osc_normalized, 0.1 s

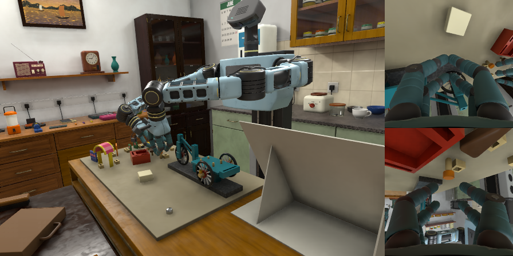R 439 -218 86, -38 69 -62, -88 -48 0, 33, tips 18 -25 131, 19 25 131, -19 25 131, -19 -25 131. L 545 -20 127, -18 -25 -95, -3 -97 26, 0, tips 19 6 130, 19 -7 130, -19 -6 130, -19 7 130. Base. Camera 979 729 404, -60 -77 -23, -78 62 -6

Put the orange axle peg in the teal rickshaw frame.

[-0.006, 0.010, -0.027, 0.000, 0.000, 0.000, 0.41, 0.000, 0.000, 0.000, 0.000, 0.000, 0.000, 0.000, 0.000, 0.000, 0.000, 0.000, 0.000, 0.000, 0.000, 0.000, 0.000, 0.000, 0.000, 1.00, 0.000, 0.000, 0.000, 0.000, 0.000, 0.000, 0.000, 0.000, 0.000, 0.000, 0.000, 0.000, 0.000, 0.000, 0.000]
